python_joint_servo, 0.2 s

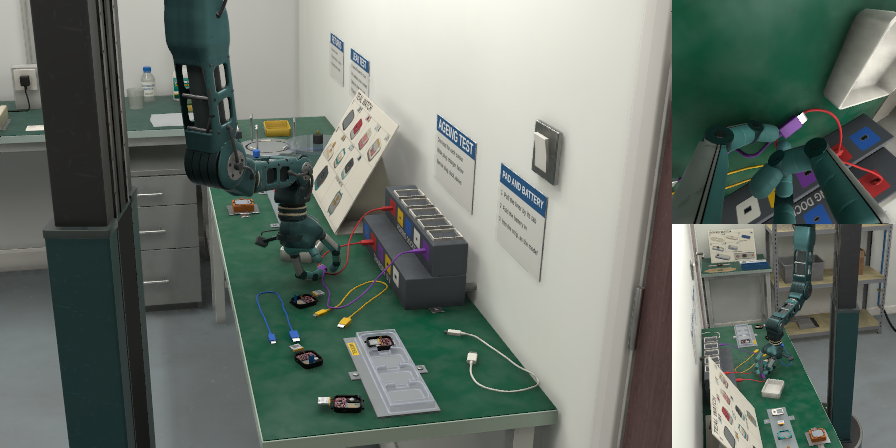R joints -60 0 80 -4 -87 15, 289 278 18, 45 34 -83, 53 64 55, 20, tips 0 -16 144, -18 -11 98, -15 9 153. Torso joints 836. Base. Camera 294 -1477 775, 1 94 -35, 100 -1 1
arm.servo_j([-1.044, -0.005, 1.397, -0.078, -1.527, 0.253])
arm.gripper.move(0.020)
arm.move_thumb(0.000, -0.016, 0.144)
arm.move_index(-0.018, -0.011, 0.098)
arm.move_middle(-0.015, 0.009, 0.153)
torso.move(0.836)
base.move(0.000, 0.000, 0.000)

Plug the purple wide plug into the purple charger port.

arm.servo_j([-1.045, -0.009, 1.394, -0.078, -1.522, 0.255])
arm.gripper.move(0.006)
arm.move_thumb(0.000, -0.008, 0.145)
arm.move_index(-0.019, -0.011, 0.099)
arm.move_middle(0.002, -0.002, 0.143)
